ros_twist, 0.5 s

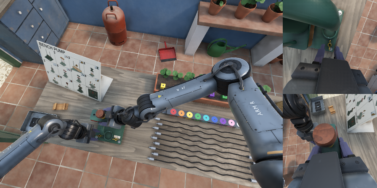R 385 139 212, 29 67 -68, 92 -40 0, 60. L 326 233 70, -9 -26 -96, -94 35 0, 34. Base. Camera 214 -12 880, 35 -8 -93, -21 -98 0

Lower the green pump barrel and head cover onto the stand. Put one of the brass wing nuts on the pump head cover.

right_twist: {linear: {x: -0.002, y: -0.001, z: -0.026}, angular: {x: 0.00, y: 0.00, z: 0.00}}
right_gripper: {position: 0.050}
left_twist: {linear: {x: 0.000, y: 0.000, z: 0.000}, angular: {x: 0.00, y: 0.00, z: 0.00}}
left_gripper: {position: 0.034}
cmd_vel: {linear: {x: 0.000, y: 0.000}, angular: {z: 0.000}}
